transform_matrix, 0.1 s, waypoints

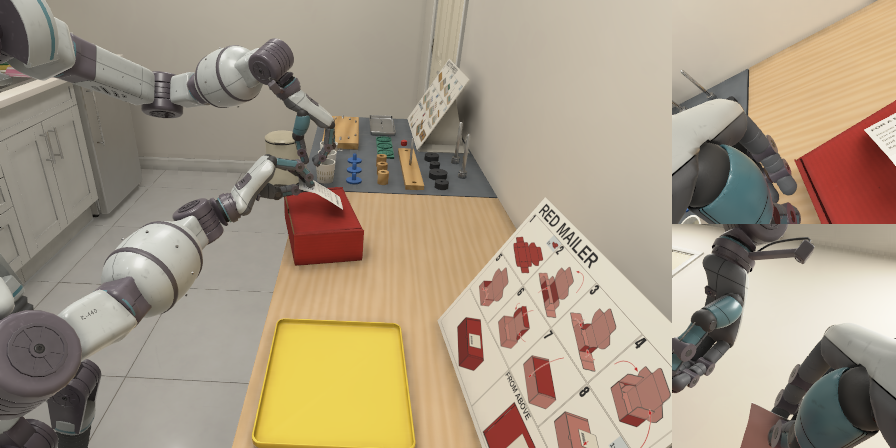R 640 262 1019, 83 48 -30, 25 15 96, 0, tips 22 48 153, 30 64 154, 6 63 154. L 637 414 1022, -10 -4 -99, -95 -28 11, 10, tips 21 -43 153, 30 -73 154, 6 -73 154. Base. Camera 796 -752 1460, -7 88 -47, 100 9 3
right matrix: -0.501 0.252 0.828 0.640 0.866 0.154 0.476 0.262 -0.007 0.955 -0.295 1.019; gripper: 0.000; thumb: 0.022 0.048 0.153; index: 0.030 0.064 0.154; middle: 0.006 0.063 0.154
left matrix: 0.284 -0.953 -0.103 0.637 -0.959 -0.282 -0.039 0.414 0.008 0.109 -0.994 1.022; gripper: 0.010; thumb: 0.021 -0.043 0.153; index: 0.030 -0.073 0.154; middle: 0.006 -0.073 0.154
base: 0.000 0.000 0.000

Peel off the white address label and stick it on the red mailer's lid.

right matrix: -0.481 0.273 0.833 0.640 0.877 0.158 0.454 0.263 -0.008 0.949 -0.315 1.005; thumb: 0.023 0.063 0.148; index: 0.029 0.055 0.150; middle: 0.007 0.058 0.151
left matrix: 0.277 -0.937 -0.212 0.666 -0.961 -0.268 -0.073 0.371 0.011 0.224 -0.975 1.018
